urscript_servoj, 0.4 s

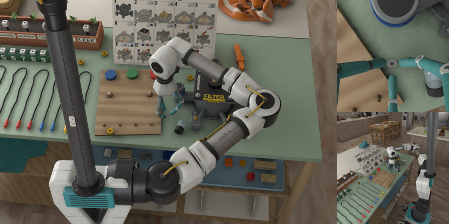R joints 112 55 -92 111 -84 94 24, 504 -192 27, -1 -1 -100, -85 -53 1, 25, tips 0 -19 200, 16 9 200, -16 10 200. Torso joints 177. Base. Camera -460 -269 1411, 57 4 -82, 4 -100 -2
servoj([1.9615, 0.9604, -1.6062, 1.9405, -1.4585, 1.6380, 0.4253])
rq_move(219)
set_thumb([0.000, -0.019, 0.200])
set_index([0.016, 0.009, 0.200])
set_middle([-0.016, 0.010, 0.200])
set_torso([0.177])
set_base([0.000, 0.000, 0.0000])

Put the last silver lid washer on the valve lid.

servoj([1.9426, 0.9636, -1.6132, 1.9448, -1.4770, 1.6210, 0.4252])
